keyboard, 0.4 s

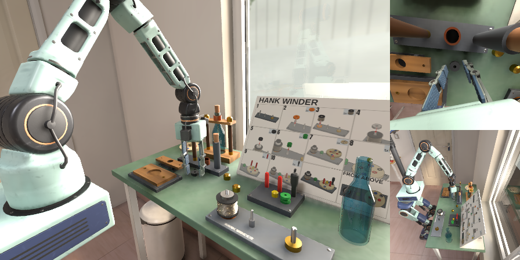R -30 350 715, 0 100 1, 91 0 -41, 46. Base. Camera 1157, -2 27 96, 100 8 0

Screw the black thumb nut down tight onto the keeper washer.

> f1 x23
